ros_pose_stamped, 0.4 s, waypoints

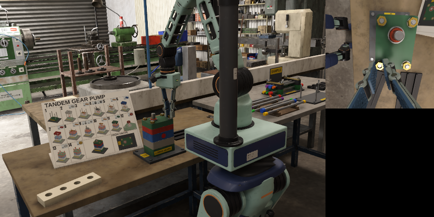R 403 7 193, 0 0 -100, 95 30 0, 16. Base. Camera -723 800 608, 80 -54 -27, -57 -82 -5
pose: {position: {x: 0.4031, y: 0.0074, z: 0.1933}, orientation: {x: 0.592, y: 0.806, z: -0.001, w: 0.001}}
gripper: {position: 0.0164}
base: {forward: 0.0000, left: 0.0000, turn_left: 0.000}

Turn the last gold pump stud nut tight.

pose: {position: {x: 0.4031, y: 0.0074, z: 0.1918}, orientation: {x: 0.853, y: 0.523, z: -0.002, w: 0.000}}
gripper: {position: 0.0127}
base: {forward: 0.0001, left: 0.0001, turn_left: 0.000}
